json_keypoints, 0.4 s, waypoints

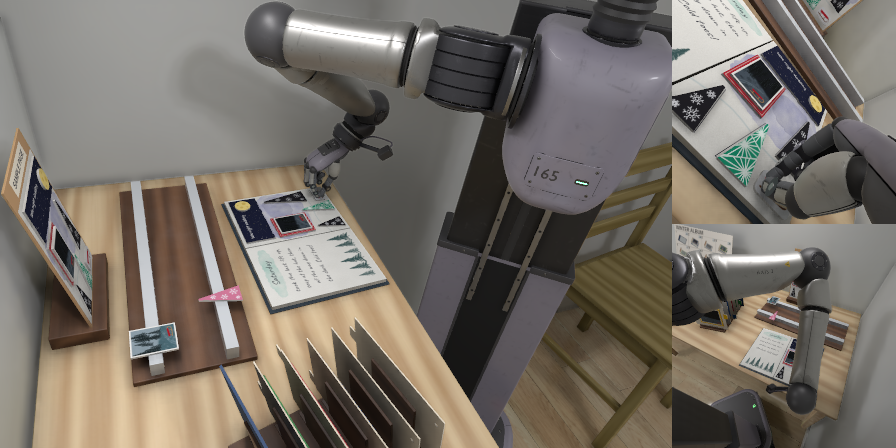R -75 -389 25, 0 0 -100, 68 -73 0, 0, tips 13 35 103, 14 43 104, 5 36 61, -8 34 54. Base. Camera 764 -127 623, -77 -20 -61, -33 94 11
{"arm": {"points": [-75.4, -388.8, 145.2, -82.0, -381.8, 25.2, -68.4, -396.5, 25.2], "thumb": [13.0, 35.3, 102.9], "index": [14.1, 43.3, 103.9], "middle": [5.4, 36.3, 60.9], "ring": [-8.4, 33.9, 54.0]}, "base": [0.0, 0.0, 0.000]}

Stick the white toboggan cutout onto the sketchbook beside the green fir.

{"arm": {"points": [-81.9, -394.7, 151.0, -88.8, -387.4, 31.0, -74.9, -402.4, 31.0], "thumb": [13.9, 43.4, 99.7], "index": [15.7, 34.9, 100.7], "middle": [5.4, 36.5, 58.1], "ring": [-8.4, 33.8, 51.7]}}
